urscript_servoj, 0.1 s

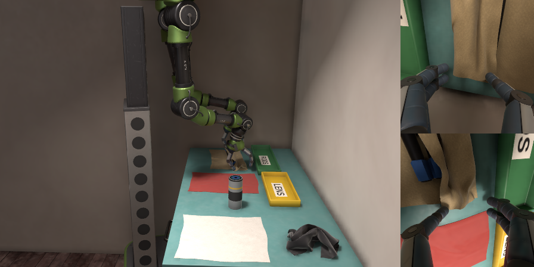R joints -19 -4 82 12 -96 33, 397 -111 831, 29 -8 -95, 92 -24 30, 70, tips 0 -43 146, 12 44 147, -12 44 146. L joints -7 5 74 -4 -108 -8, 443 178 844, 17 -5 -98, -95 25 -17, 68, tips 0 43 146, 12 -42 147, -12 -42 146. Torso joints 812. Base. Camera -136 -1674 1491, 19 94 -28, 98 -20 -1
servoj([-0.3379, -0.0780, 1.4268, 0.2128, -1.6731, 0.5840]) # right
rq_move(113) # right
set_thumb([0.000, -0.043, 0.146]) # right
set_index([0.012, 0.044, 0.147]) # right
set_middle([-0.012, 0.044, 0.146]) # right
servoj([-0.1284, 0.0795, 1.2861, -0.0665, -1.8829, -0.1341]) # left
rq_move(118) # left
set_thumb([0.000, 0.043, 0.146]) # left
set_index([0.012, -0.042, 0.147]) # left
set_middle([-0.012, -0.042, 0.146]) # left
set_torso([0.812])
set_base([0.000, 0.000, 0.0000])

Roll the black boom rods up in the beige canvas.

servoj([-0.3480, -0.0974, 1.4396, 0.2146, -1.6630, 0.5924]) # right
rq_move(105) # right
set_thumb([0.000, -0.047, 0.146]) # right
servoj([-0.1278, 0.0781, 1.2855, -0.0654, -1.8768, -0.1339]) # left
rq_move(116) # left
set_thumb([0.000, 0.044, 0.146]) # left
set_index([0.012, -0.041, 0.146]) # left
set_middle([-0.012, -0.043, 0.146]) # left
set_base([0.000, 0.000, 0.0004])
